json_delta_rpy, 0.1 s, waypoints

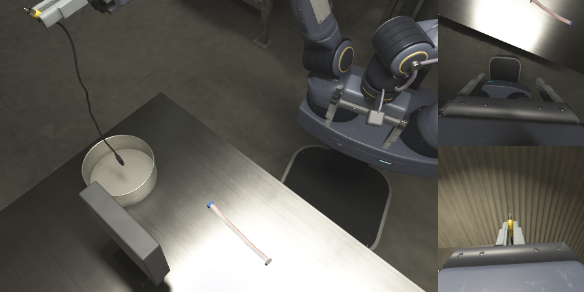R 601 -552 540, 96 -27 -10, -27 -96 0, 9. L 371 -67 270, 0 0 -100, 0 -100 0, 110. Base. Camera 898 -114 886, -50 -25 -83, -45 89 0

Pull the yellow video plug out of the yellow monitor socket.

{"right": {"position": {"x": 0.7, "y": 0.2, "z": 0.5}, "rotation": {"roll": 0.1, "pitch": 0.9, "yaw": -0.1}, "grip": 0.00}, "left": {"position": {"x": -0.1, "y": 0.1, "z": 0.0}, "rotation": {"roll": -0.1, "pitch": -0.1, "yaw": 0.0}}}
